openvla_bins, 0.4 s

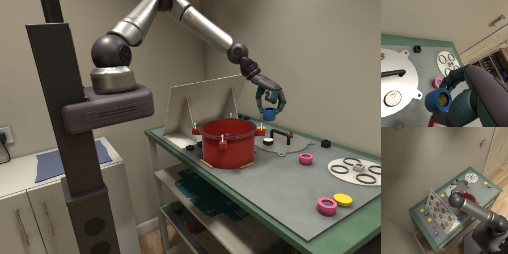R 291 -63 966, 5 97 24, 93 4 -36, 38, tips 15 19 124, 24 72 125, 7 72 126, -10 42 56, -22 42 51. Base. Camera 471, -8 -94 -33

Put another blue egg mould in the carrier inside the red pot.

57 144 146 127 116 124 61 128 128 128 128 128 128 128 128 128 128 129 127 128 128 128 128 128 128
